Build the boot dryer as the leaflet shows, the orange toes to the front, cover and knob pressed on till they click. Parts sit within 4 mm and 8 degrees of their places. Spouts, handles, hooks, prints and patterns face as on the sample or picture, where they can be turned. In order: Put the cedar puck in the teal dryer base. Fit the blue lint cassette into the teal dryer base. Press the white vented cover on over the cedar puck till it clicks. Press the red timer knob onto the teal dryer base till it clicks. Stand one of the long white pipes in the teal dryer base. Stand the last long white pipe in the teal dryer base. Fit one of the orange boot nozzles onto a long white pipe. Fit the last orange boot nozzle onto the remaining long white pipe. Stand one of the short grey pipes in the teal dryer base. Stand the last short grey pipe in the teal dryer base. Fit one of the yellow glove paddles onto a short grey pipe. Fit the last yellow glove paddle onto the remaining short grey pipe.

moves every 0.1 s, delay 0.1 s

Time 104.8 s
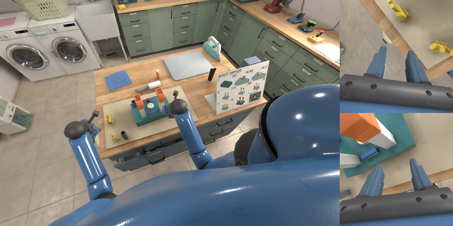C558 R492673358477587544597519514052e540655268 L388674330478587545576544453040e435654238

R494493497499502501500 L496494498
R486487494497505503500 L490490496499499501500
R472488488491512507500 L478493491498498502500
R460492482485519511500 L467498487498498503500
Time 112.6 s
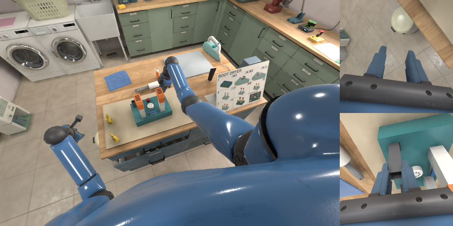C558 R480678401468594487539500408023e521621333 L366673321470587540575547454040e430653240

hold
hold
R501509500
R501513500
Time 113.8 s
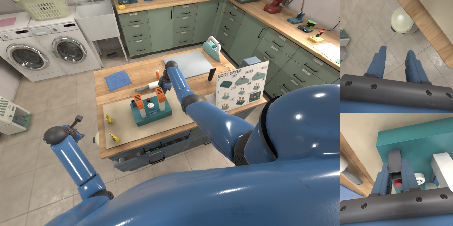C558 R480684401468594487539500408023e521620333 L366674321470587540575547454040e430653240

hold
hold
hold
R500499500
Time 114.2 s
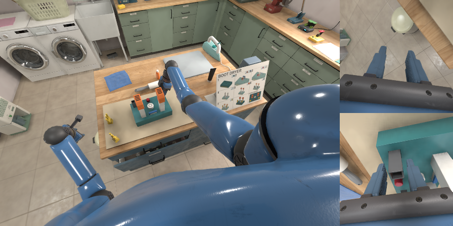C558 R479684401468594487539500408041e521620333 L366673321470587540575547454040e430653240

hold
hold
hold
hold
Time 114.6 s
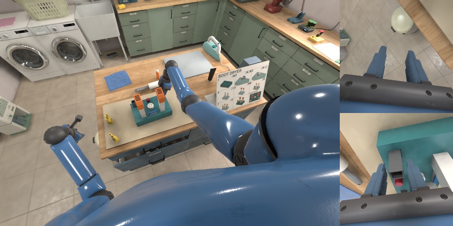C558 R480684401468594487539500408041e521620333 L366673321470587540575547454040e430653240

hold
hold
R500489500 L496496498500499501500
R498476500500500500494 L490494496499499501500
R487468500500502500500 L483497493498499501500
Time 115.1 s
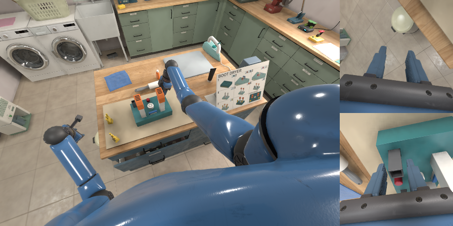C558 R480682401469594487539500408041e521620333 L366673321469586539575548454040e430653240

R473465500500505501500 L477501491498498502500
R459469498499509502500 L480504492
R451478494499511502500 L486504494
R449484491500513502500 L493503497500500501500
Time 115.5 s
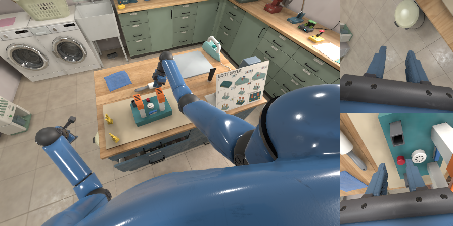C558 R469668401466593489532500405034e516618333 L357673318466587537575548455040e426653241

R449488487500513502500 L498500499
R451491483499513503500
R452493479499513503500
R454496474500513502500
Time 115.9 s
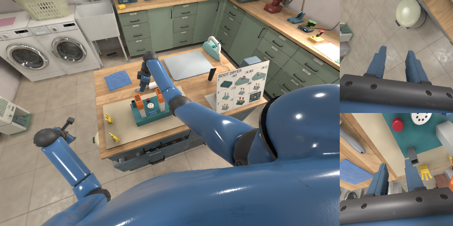C558 R446662396462592495512500401035e507618329 L356674317466587537575549455040e427653241

R456496470500513502500
R460498466500513503500
R464499462501514503500
R469501458500514502500
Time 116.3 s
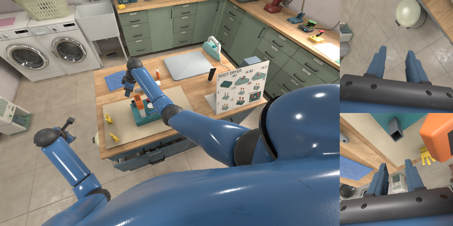C558 R427661383459591503492500400035e499623319 L356674317466587537575549455040e427653241

R474502455500513502500
R479504453500513503500
R483506451501513503500
R487507450501513502500
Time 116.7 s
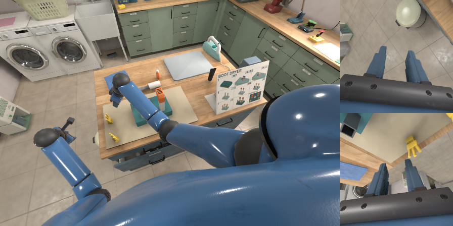C558 R414662363457589513471500404035e497632304 L356673317466587537575549455040e426653241

R491509450500513502500
R495512450500513502500
R498514451501513502500
R501518453501512502500
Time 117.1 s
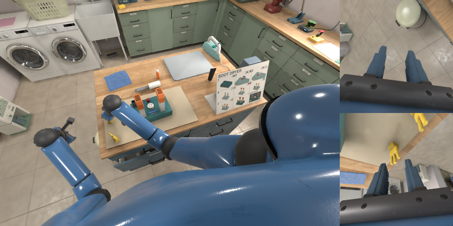C558 R410666340458588523452500412035e500641289 L356673317466586537575549455040e426653241

R503523458501510501500
R501524473500506501500
R499521487 L500500500
R500512496
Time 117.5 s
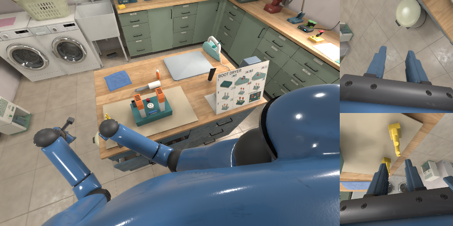C558 R410675323460587530440500420035e506647278 L356673317466586537575549455040e426653241

R500504500
R500500500500500500500
hold
R500500500
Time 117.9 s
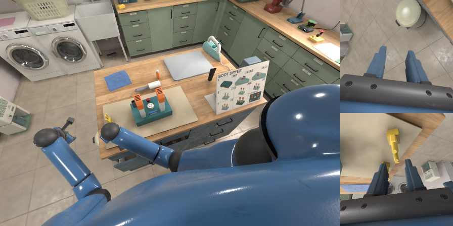C558 R411678322460587530440500420035e507647277 L356674317466587537575549455040e426653241

R498507501
R496516503
R494525505
R494530505
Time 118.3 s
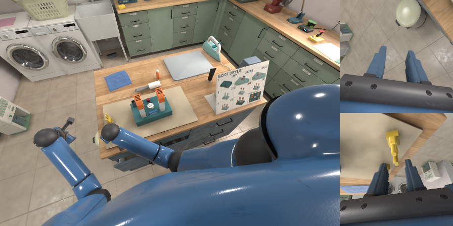C558 R410682323460587530440500420035e506647278 L356673317466586537575549455040e426653241

R494528504
R496523504
R497516503
R498511501
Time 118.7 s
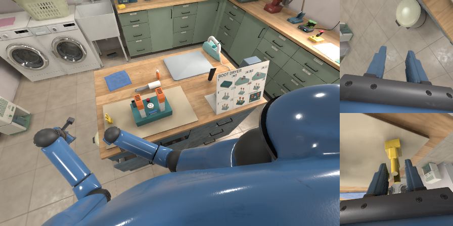C558 R407694324460587530440500420035e505646278 L356674317466586537575549455040e427653241

R499506501
hold
R500499500
R500499499500500499466
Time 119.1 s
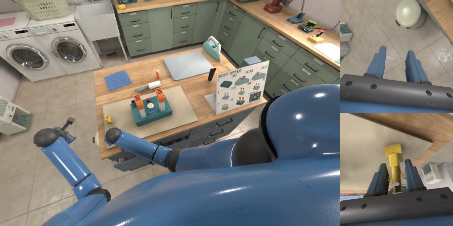C558 R406697325460587530440500420035e504646279 L356674317466586537575549455040e426653241

hold
R500499500500500500500
hold
hold
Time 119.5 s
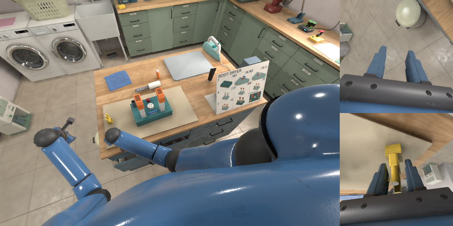C558 R406697325461587530440500420035e504646279 L356674317466586537575549455040e426653241

hold
hold
hold
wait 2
R500489500
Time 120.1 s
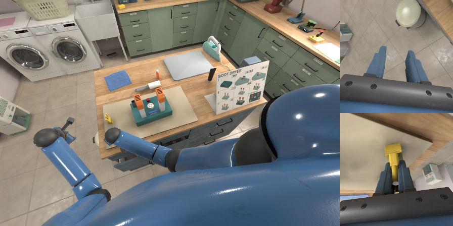C558 R406697325461587530440500420014e504646279 L356674317466586537575549455040e426653241

R500476500
R500463503
R499454508
R497454519
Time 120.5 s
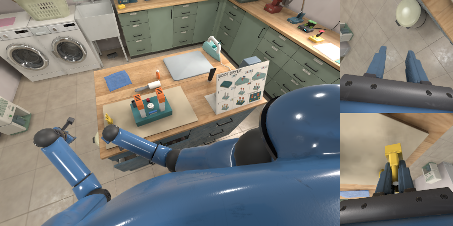C558 R406687325460587530440500420014e504646279 L356674317466586537575549455040e426653241

R497460530
R498467539
R499474545500499500500
R502479548500495500500
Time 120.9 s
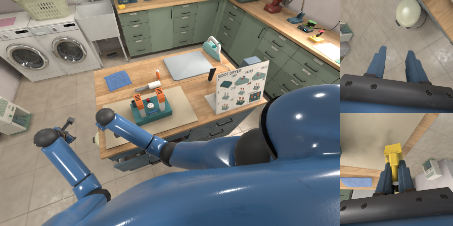C558 R405669338461587530440500420014e497641286 L356673317466586537575549455040e426653241

R506482548501491500500
R510485548501487501500
R513488547500485501500
R518490546500485500500
